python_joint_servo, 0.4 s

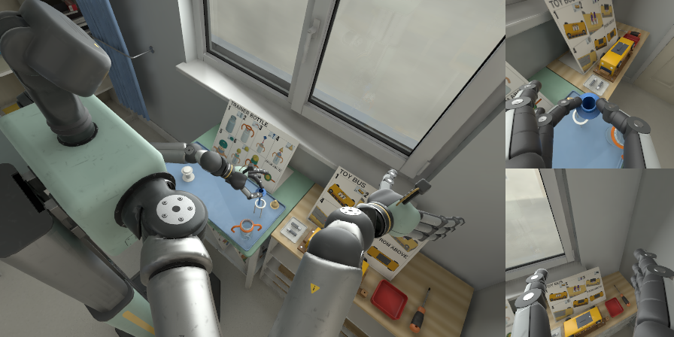R joints 76 125 -56 139 -40 -23 -148, 456 -550 669, 90 -32 -29, -33 -95 2, 126, tips 0 -75 145, 23 74 147, 0 74 147, -23 74 147. L joints 15 17 -51 106 -24 -44 121, 481 -140 233, 46 -65 -60, -83 -56 -2, 20, tips 0 18 145, 23 -78 145, 0 -19 146, -23 -78 145. Torso joints 850. Base. Camera -16 -467 1139, 49 37 -79, 67 -74 7
right.servo_j([1.333, 2.174, -0.985, 2.427, -0.695, -0.404, -2.576])
right.gripper.move(0.126)
right.move_thumb(0.000, -0.075, 0.145)
right.move_index(0.023, 0.074, 0.147)
right.move_middle(0.000, 0.074, 0.147)
right.move_ring(-0.023, 0.074, 0.147)
left.servo_j([0.270, 0.289, -0.894, 1.845, -0.418, -0.764, 2.109])
left.gripper.move(0.020)
left.move_thumb(0.000, 0.018, 0.145)
left.move_index(0.023, -0.078, 0.145)
left.move_middle(0.000, -0.019, 0.146)
left.move_ring(-0.023, -0.078, 0.145)
torso.move(0.850)
base.move(0.000, 0.000, 0.000)

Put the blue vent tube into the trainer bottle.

right.servo_j([1.332, 2.172, -0.983, 2.425, -0.697, -0.404, -2.575])
left.servo_j([0.178, 0.328, -1.013, 1.956, -0.315, -0.789, 2.010])
left.gripper.move(0.004)
left.move_thumb(0.000, 0.012, 0.142)
left.move_index(0.023, -0.077, 0.145)
left.move_middle(0.000, -0.009, 0.143)
left.move_ring(-0.023, -0.077, 0.145)
